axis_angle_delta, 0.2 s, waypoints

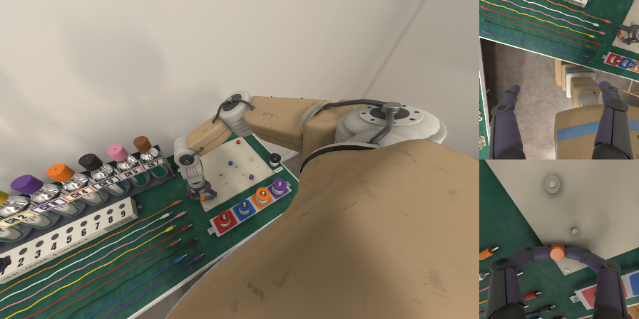R 392 -193 0, 0 0 -100, -74 -67 0, 18, tips 0 -20 129, 0 15 129. L 294 184 448, 0 0 -100, 0 -100 0, 126, tips 0 75 146, 0 -74 147. Base. Head -49 51. Camera 68 -58 663, 41 -48 -77, -76 -65 0

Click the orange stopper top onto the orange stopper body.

right position: 0.0 0.0 0.4; gripper: 0.3; thumb: 0.0 1.1 -0.5; index: 0.0 -1.3 -0.7
left position: 0.0 0.0 0.0; rotation: 0.01 -0.99 -0.10 0.1
head: 0.1 0.0
